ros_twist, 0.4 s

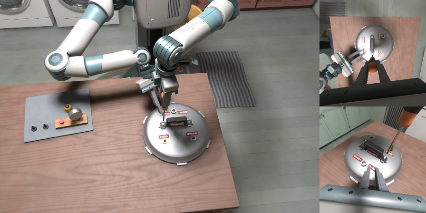R 588 -116 59, 60 24 -76, 37 -93 0, 18. L 664 -134 254, 1 0 -100, 100 3 1, 29. Base. Camera 1210 -301 1109, -52 14 -85, 22 97 3

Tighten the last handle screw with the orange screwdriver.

right_twist: {linear: {x: 0.000, y: 0.000, z: 0.000}, angular: {x: 0.00, y: 0.00, z: 0.00}}
right_gripper: {position: 0.018}
left_twist: {linear: {x: 0.000, y: 0.000, z: -0.053}, angular: {x: 0.00, y: 0.00, z: 0.00}}
left_gripper: {position: 0.019}
cmd_vel: {linear: {x: 0.000, y: 0.000}, angular: {z: 0.000}}
